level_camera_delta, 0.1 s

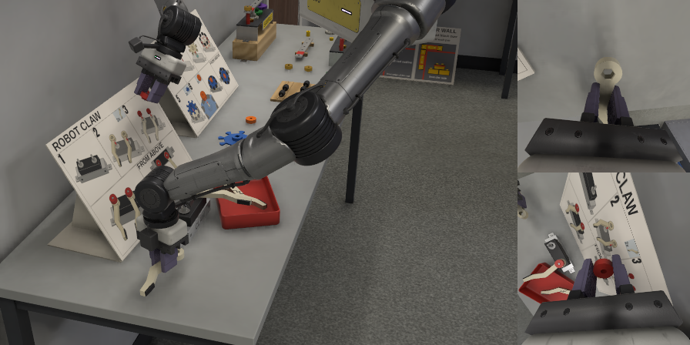R -254 607 1447, -44 84 -31, -82 -24 53, 28. L -190 843 1120, 0 100 0, 81 0 -59, 16. Base. Camera 898, 0 49 87, 100 -1 0

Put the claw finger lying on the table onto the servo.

R500500500500500500472 L502445506500493500484 B500500500
